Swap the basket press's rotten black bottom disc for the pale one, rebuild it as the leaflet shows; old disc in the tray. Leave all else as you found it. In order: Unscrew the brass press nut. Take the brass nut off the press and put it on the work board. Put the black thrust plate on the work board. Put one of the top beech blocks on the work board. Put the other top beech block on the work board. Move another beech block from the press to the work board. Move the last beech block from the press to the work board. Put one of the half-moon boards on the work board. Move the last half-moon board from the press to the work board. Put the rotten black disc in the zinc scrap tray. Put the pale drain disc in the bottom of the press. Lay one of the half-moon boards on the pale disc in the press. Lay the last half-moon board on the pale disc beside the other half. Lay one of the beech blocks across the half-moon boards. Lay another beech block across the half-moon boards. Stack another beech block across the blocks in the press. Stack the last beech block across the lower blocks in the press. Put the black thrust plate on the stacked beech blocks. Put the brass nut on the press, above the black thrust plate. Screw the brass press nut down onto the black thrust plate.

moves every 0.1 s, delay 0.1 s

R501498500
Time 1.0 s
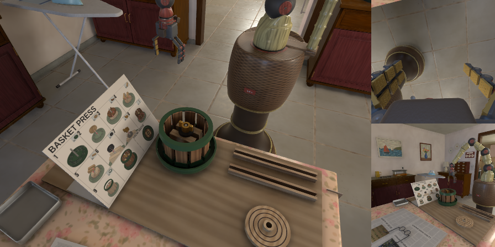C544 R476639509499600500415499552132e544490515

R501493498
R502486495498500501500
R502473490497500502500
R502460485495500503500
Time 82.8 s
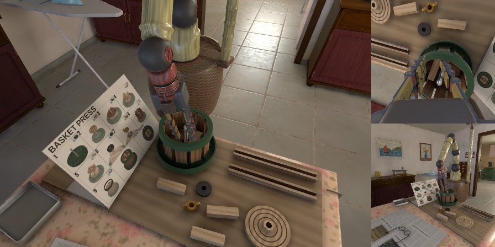C544 R497629376523597494406524525035e490484452

R505499523500519500500
R503500515500512500500
hold
R500498503501502500500
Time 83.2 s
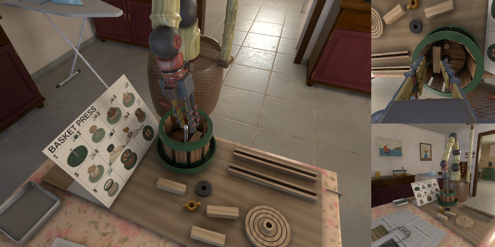C544 R500630384521597488416524548035e491482459

hold
hold
hold
hold
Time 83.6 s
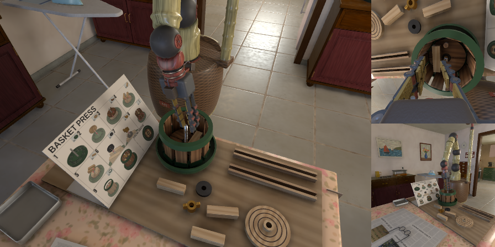C544 R500630384521597489416524549035e491481459

R500505501
R500513501
R501523501500499500500
R502530499
R504535500
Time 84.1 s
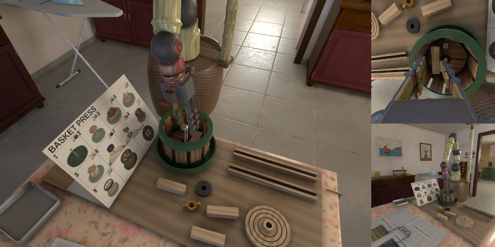C544 R500636384521597489416524548035e491486452

R504533499
R504527500
R503521501
R502514501
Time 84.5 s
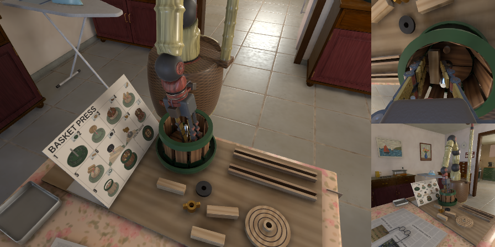C544 R501649383521597489416524548035e491492445

R500509500
R500504501
hold
hold
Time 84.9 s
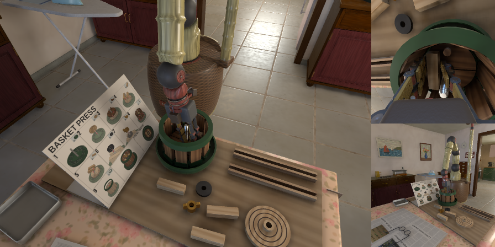C544 R502654383521597489416524548035e491495441

R500498501500500500482
hold
hold
hold
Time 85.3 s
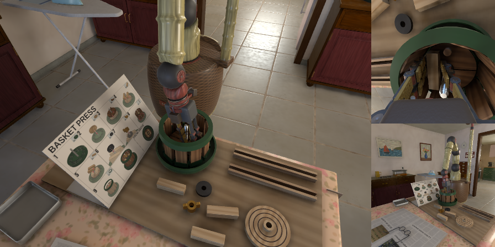C544 R502654383521597489416524548035e491495441

hold
hold
R499499502
hold
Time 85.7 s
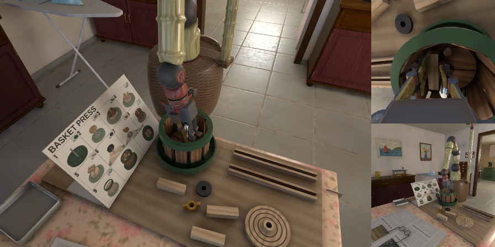C544 R502653383521597489416524548028e491495441

hold
hold
R499493502
R498483503
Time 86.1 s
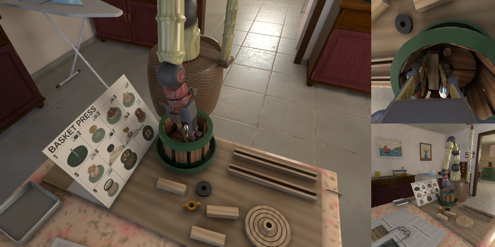C544 R502653383521597489416524548027e491495442

R498466502
R498452502
R498443501
R496443499
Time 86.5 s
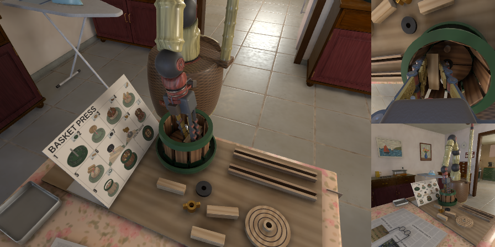C544 R501642383521597488416524548027e491488450

R488454492
R478468483500499499500
R467485472500498499500
R459496465500497500500
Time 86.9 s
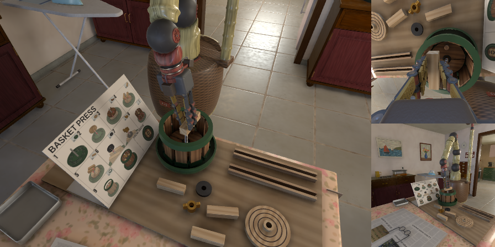C544 R495623379522597488415525547027e489481457

R454502463500497500500
R454503463
R456508465499498501500
R458515467499497501500
